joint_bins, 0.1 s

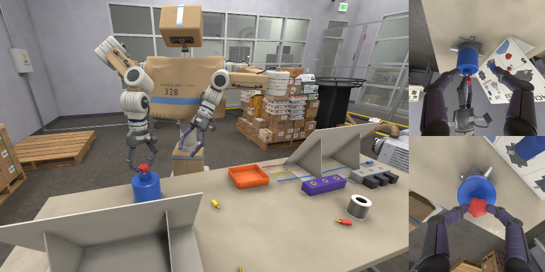R joints 111 -7 -135 70 -51 34 -153, 460 -99 185, 0 -1 -100, 80 -60 0, 29, tips 0 -22 145, 0 24 145. L joints 86 25 -86 123 -69 -28 44, 387 49 220, 39 -42 -82, 74 68 0, 62, tips 0 40 146, 0 -39 147. Torso joints 621. Base. Camera 1030 152 540, -93 -5 -37, -5 100 0

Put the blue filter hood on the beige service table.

131 129 128 128 127 131 127 30 128 128 128 128 128 128 128 128 128 128 128 128 128 127 128 128 128 128 128 128 128 128 128 128
